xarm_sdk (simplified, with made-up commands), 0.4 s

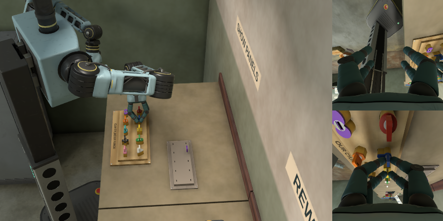R 323 -91 66, -16 -39 -91, 89 -46 4, 7, tips 18 -10 130, 19 13 131, -19 9 130, -19 -8 131. L 230 189 133, -30 -31 -90, 72 -70 0, 64, tips 18 40 131, 19 -40 131, -19 -40 131, -19 40 131. Base. Camera -209 -1192 1255, 38 62 -68, 85 -53 -1
right.set_servo_cartesian([323.0, -91.4, 65.7, 177.6, 25.1, 61.9])
right.set_gripper_position(50)
right.move_thumb(18.1, -10.0, 130.0)
right.move_index(18.6, 12.7, 130.8)
right.move_middle(-18.6, 8.8, 130.3)
right.move_ring(-18.6, -8.3, 130.9)
left.set_servo_cartesian([230.1, 189.1, 133.4, 179.9, 25.3, 45.8])
left.set_gripper_position(490)
left.move_thumb(18.1, 40.2, 130.9)
left.move_index(18.6, -40.4, 131.3)
left.move_middle(-18.6, -40.0, 131.4)
left.move_ring(-18.6, 40.2, 131.1)
base.move(0.0, 0.0, 0.0)

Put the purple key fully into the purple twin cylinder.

right.set_servo_cartesian([334.0, -124.6, 99.2, 177.9, 25.4, 61.7])
right.set_gripper_position(162)
right.move_thumb(18.5, -18.4, 130.6)
right.move_index(18.6, 18.9, 130.9)
right.move_middle(-18.6, 18.0, 131.3)
right.move_ring(-18.6, -18.0, 131.1)
left.set_servo_cartesian([229.6, 189.2, 133.6, 179.9, 25.2, 45.8])
left.set_gripper_position(492)
left.move_thumb(18.1, 40.4, 130.9)
left.move_index(18.6, -40.1, 131.5)
left.move_middle(-18.6, -39.8, 131.6)
left.move_ring(-18.6, 40.6, 131.1)
